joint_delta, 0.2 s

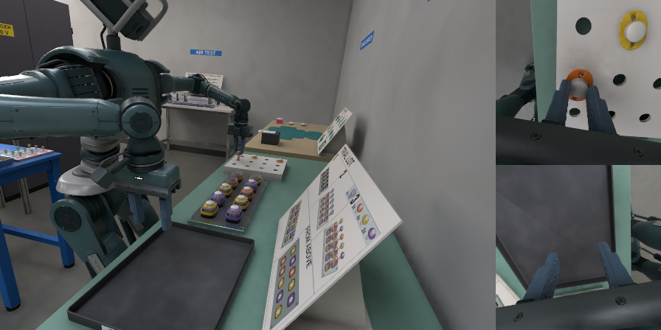R joints 107 103 -110 130 -90 86 -51, 282 -395 131, 2 11 -99, -98 21 0, 50. L joints 94 72 -108 109 -94 77 -73, 407 362 83, -1 1 -100, 94 -33 -1, 22. Torso joints 437. Base. Camera 468 -856 414, -1 95 -31, 100 3 7

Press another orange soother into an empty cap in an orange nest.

R500500500499501501499500 L528475513531516534559490 B500500500
